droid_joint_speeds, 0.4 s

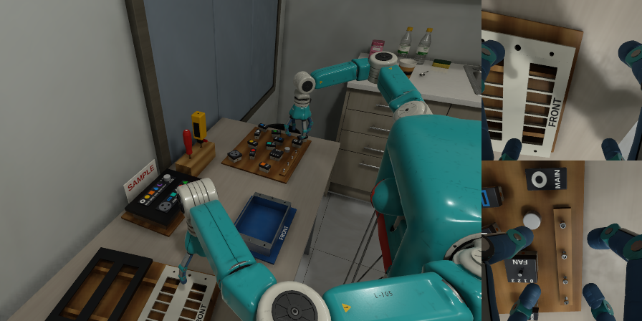R joints 52 97 -55 108 -81 80 85, 388 -484 119, 0 1 -100, -49 87 1, 63, tips 0 -39 123, 37 0 123, 0 37 123, -37 0 123. L joints 83 47 -69 80 -89 92 -74, 540 208 132, -1 -1 -100, -55 -83 1, 117, tips 0 65 123, 65 0 123, 0 -65 123, -65 0 123. Torso joints 400. Base. Camera 349 615 757, 20 -78 -59, -97 -25 0

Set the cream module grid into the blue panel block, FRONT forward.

[0.00, 0.00, 0.00, 0.00, 0.00, 0.00, 0.00, 0.49, 0.000, 0.000, 0.000, 0.000, 0.000, 0.000, 0.000, 0.000, 0.000, 0.000, 0.000, 0.000, -0.11, -0.09, -0.05, -0.76, -0.08, -0.15, -1.08, 0.07, 0.000, 0.000, 0.000, 0.000, 0.000, 0.000, 0.000, 0.000, 0.000, 0.000, 0.000, 0.000, 0.000, 0.000, 0.000, 0.000]
